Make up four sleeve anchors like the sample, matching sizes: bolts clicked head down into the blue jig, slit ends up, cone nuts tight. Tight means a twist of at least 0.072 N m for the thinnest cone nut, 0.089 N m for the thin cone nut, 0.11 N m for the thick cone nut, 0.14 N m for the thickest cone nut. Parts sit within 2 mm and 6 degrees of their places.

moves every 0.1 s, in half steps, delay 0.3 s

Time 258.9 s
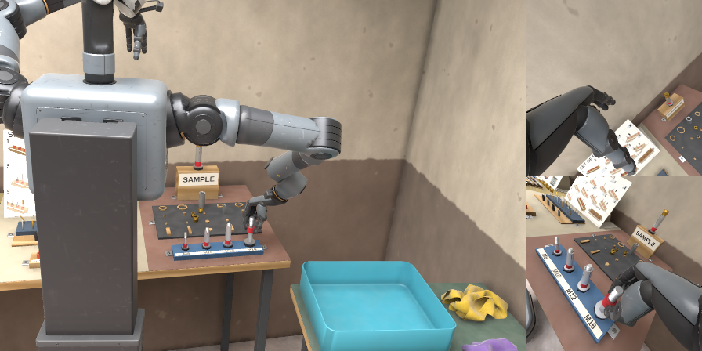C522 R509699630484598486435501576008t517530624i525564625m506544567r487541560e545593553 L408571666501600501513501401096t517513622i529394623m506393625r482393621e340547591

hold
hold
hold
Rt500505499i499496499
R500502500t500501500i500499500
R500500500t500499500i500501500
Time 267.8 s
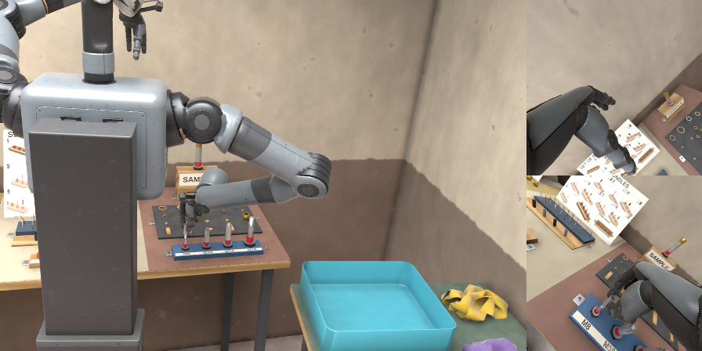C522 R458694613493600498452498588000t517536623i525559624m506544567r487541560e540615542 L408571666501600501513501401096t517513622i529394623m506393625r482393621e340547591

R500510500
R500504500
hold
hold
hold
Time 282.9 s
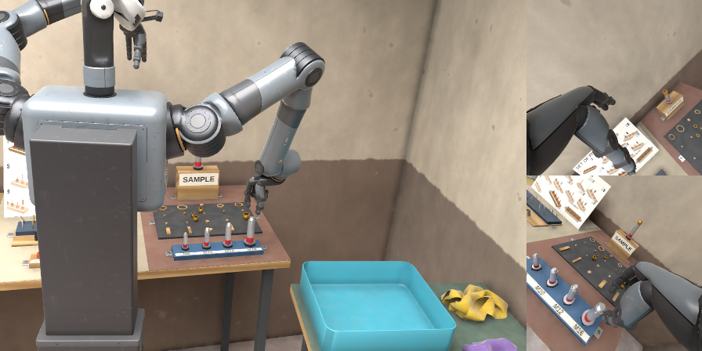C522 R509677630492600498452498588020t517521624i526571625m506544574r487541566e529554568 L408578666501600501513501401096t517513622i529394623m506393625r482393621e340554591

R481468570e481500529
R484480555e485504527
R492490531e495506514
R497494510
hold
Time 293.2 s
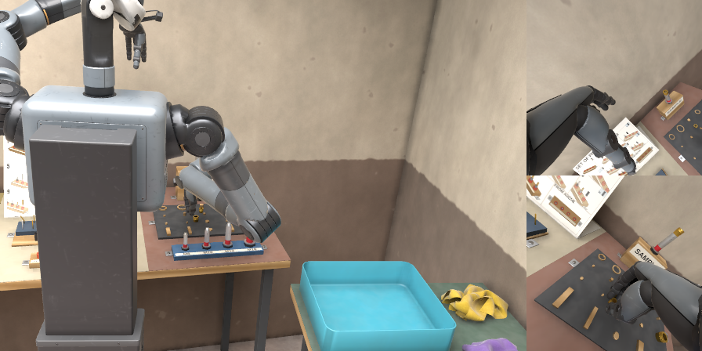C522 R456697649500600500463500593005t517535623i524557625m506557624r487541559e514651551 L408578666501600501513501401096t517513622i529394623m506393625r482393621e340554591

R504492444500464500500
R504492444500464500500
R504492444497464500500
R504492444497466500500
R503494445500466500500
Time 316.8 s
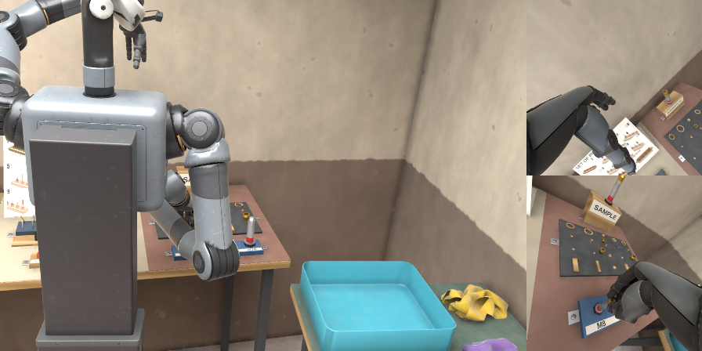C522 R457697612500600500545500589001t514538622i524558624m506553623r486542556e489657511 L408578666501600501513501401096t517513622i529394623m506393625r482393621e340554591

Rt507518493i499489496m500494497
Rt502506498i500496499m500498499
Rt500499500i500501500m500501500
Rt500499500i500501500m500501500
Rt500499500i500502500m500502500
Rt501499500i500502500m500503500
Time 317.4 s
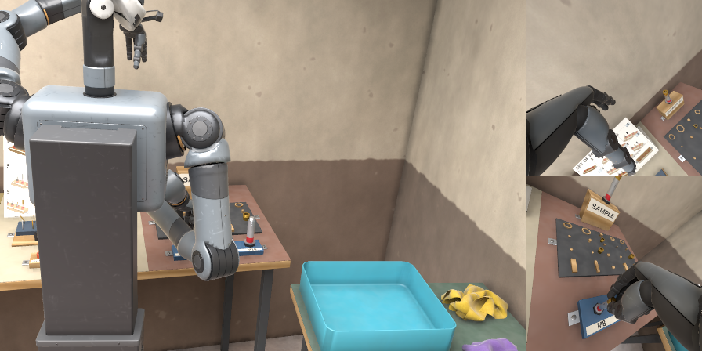C522 R457697613500600500547500589002t514537623i525558624m506554624r486542556e488658512 L408578666501600501513501401096t517513622i529394623m506393625r482393621e340554591

Rt501496500i500504500m500507500r500499502
Rt502495500i500505500m500508500r500499505
R500500500i500503500m500507501r500499505
Rt502498501i500499500m500503501r500499505
Ri500499500m500500501r500499505
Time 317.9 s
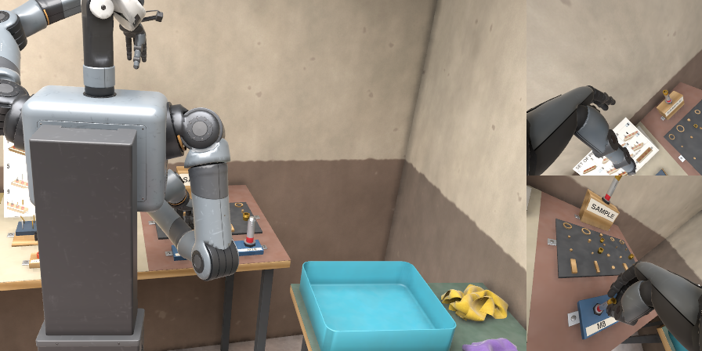C522 R457696613500600500547500588011t515533623i525563625m506560624r487542557e488658512 L408578666501600501513501401096t517513622i529394623m506393625r482393621e340554591

Ri500499500r500499505
hold
hold
R501482506500494500500t500497500i500503500m500503500
R501466518500488500500
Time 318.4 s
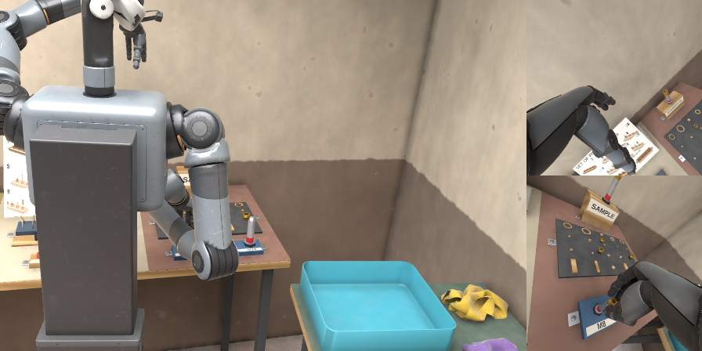C522 R457696613500600500547500588017t517530624i525563625m506564625r487540566e488658512 L408578666501600501513501401096t517513622i529394623m506393625r482393621e340554591

R503464547500484500500t500497500
R504472575499482502500e509518576
R505486594499480502500
R505502601500478500500
R504512602500478500500
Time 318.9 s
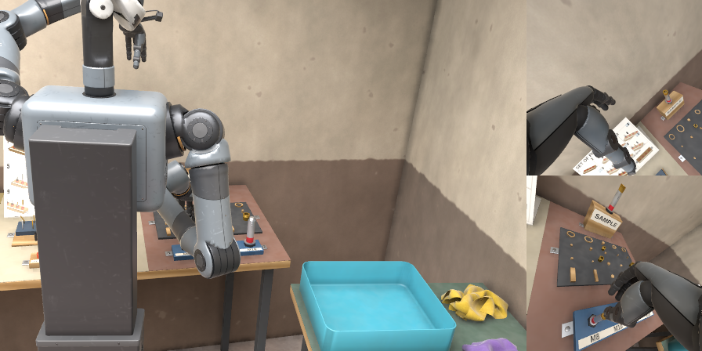C522 R457690620500600500538500592022t517527624i525566625m506566625r487540566e489659516 L408578666501600501513501401096t517513622i529394623m506393625r482393621e340554591

R505518601500480500500
R506524599503480500500
R506528599503480500500
R506530599502478501500
R506532596502478501500
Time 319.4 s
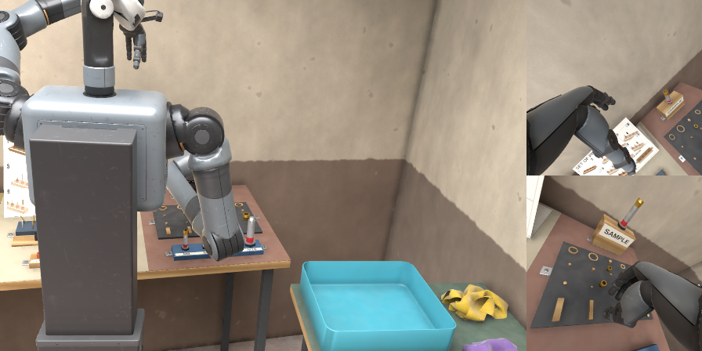C522 R458692647500600499519501598023t517527624i525566625m506567625r487540566e491662541 L408578666501600501513501401096t517513622i529394623m506393625r482393621e340554591

R507534592502480501500e507476578
R503534584502480501500
R503530567503482500500
R503524550503484500500
R502514524
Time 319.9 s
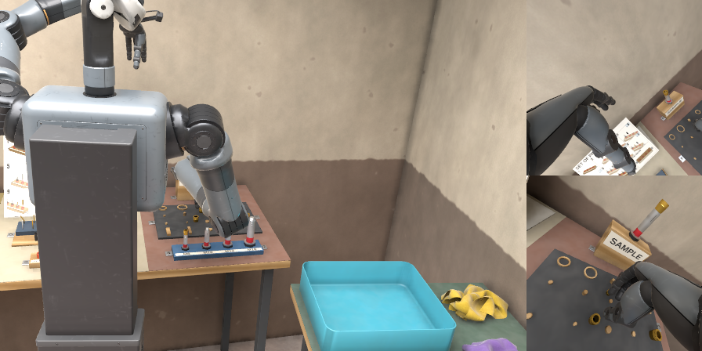C522 R460701674500600499499501600023t517527624i525566625m506567625r487540566e492657563 L408578666501600501513501401096t517513622i529394623m506393625r482393621e340554591

R501504506
R501502498500500500500
hold
hold
R502518501500510500500
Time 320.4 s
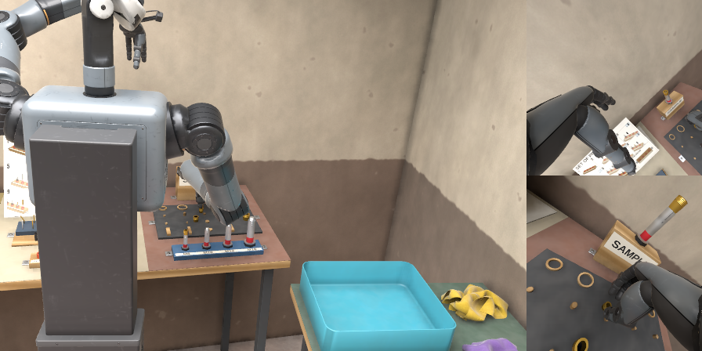C522 R460704683500600500490500600023t517527624i525566625m506567625r487540566e491653573 L408578666501600501513501401096t517513622i529394623m506393625r482393621e340554591

R503532502500520500500
R502532501500514500500
R500522500
R500512500
hold
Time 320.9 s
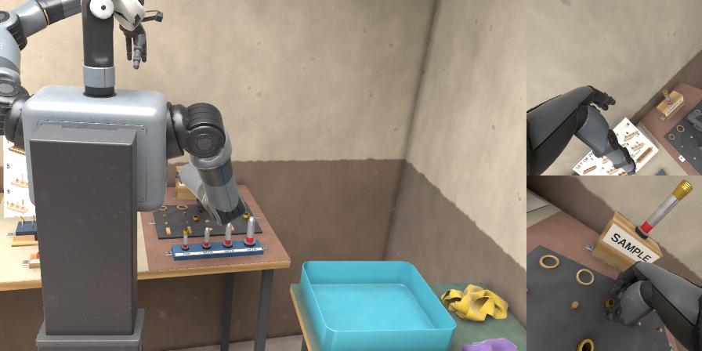C522 R461709683500600499499501600023t517527624i525566625m506567625r487540566e489654573 L408578666501600501513501401096t517513622i529394623m506393625r482393621e340554591

hold
hold
R498500499500502500500t500505500i500497500m500497500
Rt500507500i500495500m500494500
hold
Rt500506500i500495500m500494500
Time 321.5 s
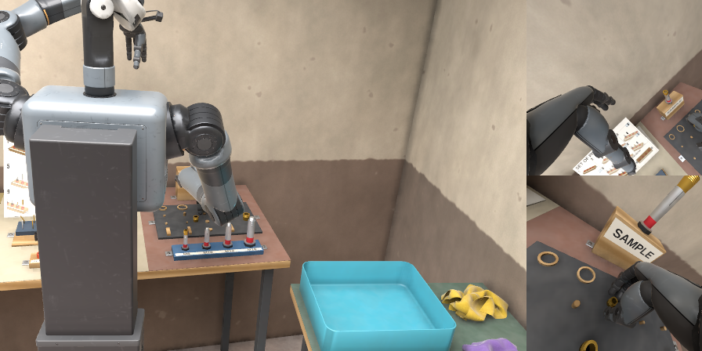C522 R461711683500600500499500600023t517527624i525566625m506567625r487540566e488654574 L408578666501600501513501401096t517513622i529394623m506393625r482393621e340554591

Rt500505500i500495500m500494500
Rt500501500i500495500m500497500
Rt500504499i500499500m500498499
Rt501508497i500498499m500497498r500500498
R501498498t501510497r500500497
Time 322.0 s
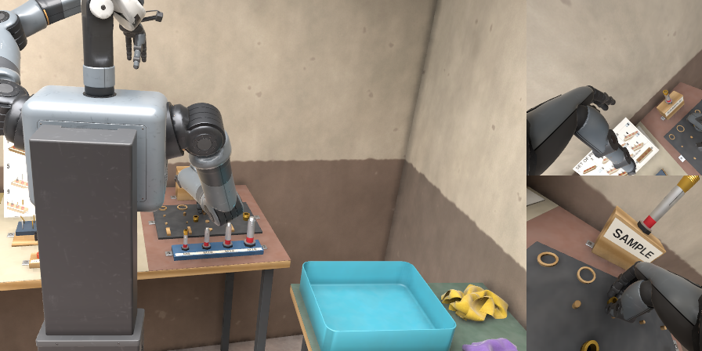C522 R461711683500600500500500600009t517534624i525560625m506559626r487540566e488654573 L408578666501600501513501401096t517513622i529394623m506393625r482393621e340554591

R501490498i500496498m500495498
R501478498500498500500r500500497
R503462490500490500500r500500497
R505448476500480500500
R511446458500470500500i500496499r500500497
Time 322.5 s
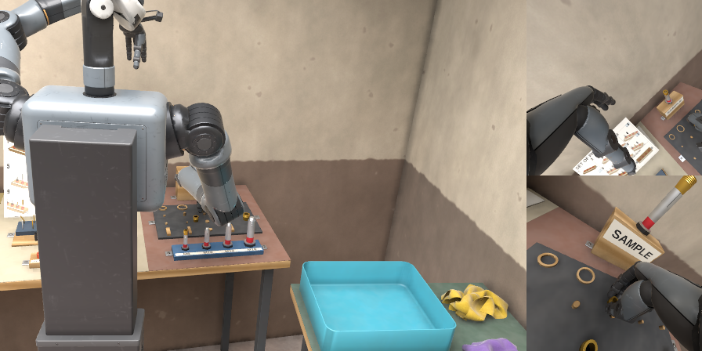C522 R461710683500600500500500600007t517535624i525560625m506560625r487540564e488654573 L408578666501600501513501401096t517513622i529394623m506393625r482393621e340554591

R514452441500464500500
R515460429499462502500
R516468425497462500500r500501499
R517476423497462500500
R517480423499462502500
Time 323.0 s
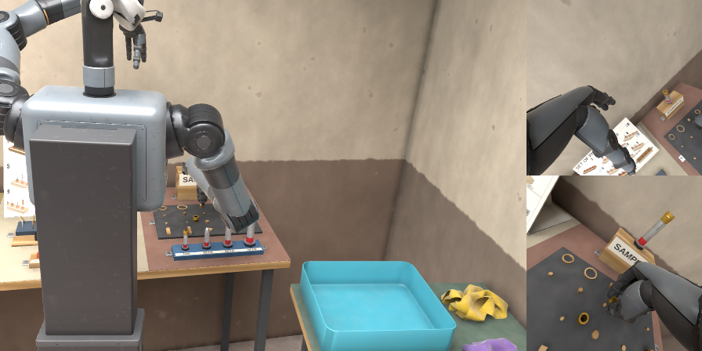C522 R463697672500600501476500597007t517535624i525559624m506559625r487540559e499654566 L408578666501600501513501401096t517513622i529394623m506393625r482393621e340554591

R515484422499462502500r500501499
R515486419497462500500
R518488419497462500500
R518490419499462502500
R517494420499462502500
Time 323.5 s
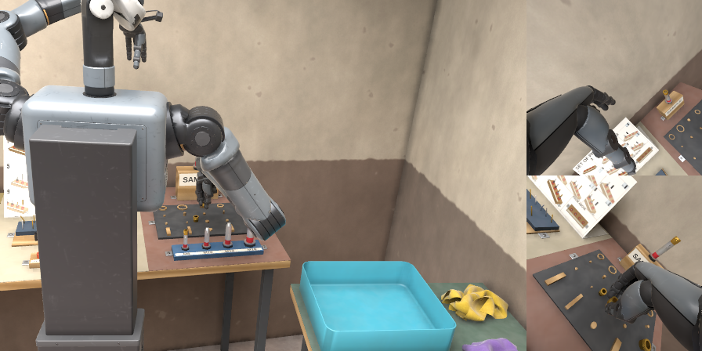C522 R468691651500600500443500582007t517535624i525559625m506559625r487542558e515650551 L408578666501600501513501401096t517513622i529394623m506393625r482393621e340554591

R517496420498462499500
R517498426498462499500
R516498435497464500500
R511500448499466502500
R507502463499472502500
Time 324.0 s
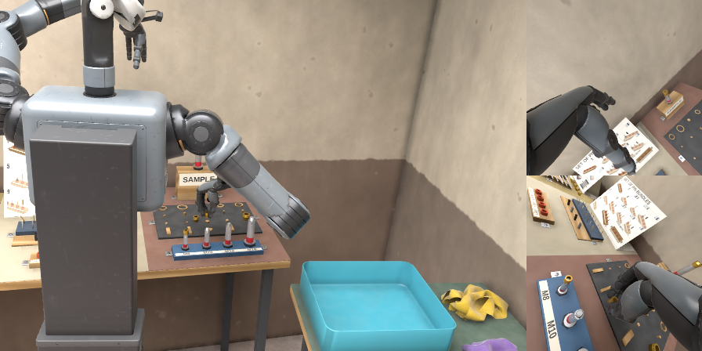C522 R472689629501600501418500557007t517535624i525559625m506559625r487542558e529640537 L408578666501600501513501401096t517513622i529394623m506393625r482393621e340554591

R504502481497484500500
hold
hold
hold
R498504493504500501500
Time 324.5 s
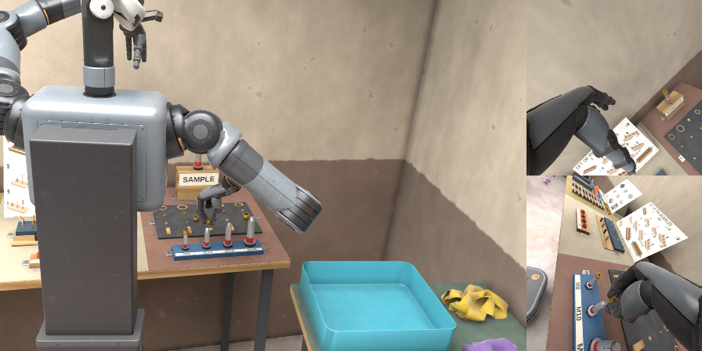C522 R474689619500600500407500536007t517535624i525559625m506559625r487542558e534632532 L408578666501600501513501401096t517513622i529394623m506393625r482393621e340554591

R497508488509498502500
R498508489507500500500
R499506494
R498508499
R499510502500502500500
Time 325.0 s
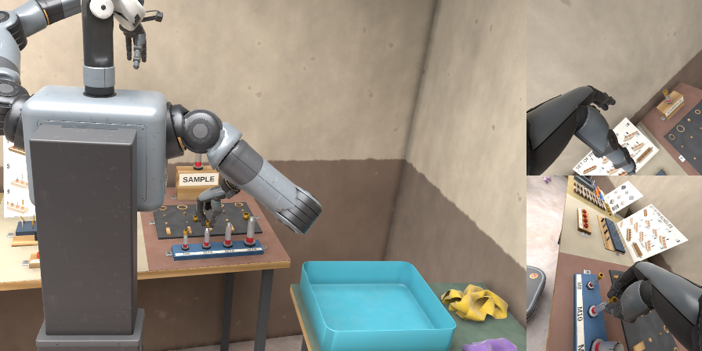C522 R474690618500600503407499536007t517535624i525559625m506559625r487542558e534632530 L408578666501600501513501401096t517513622i529394623m506393625r482393621e340554591

R499506502500516500500
R500502500500530500500
R498500499500538500500
R498502499500540500500
R500502500500538500500
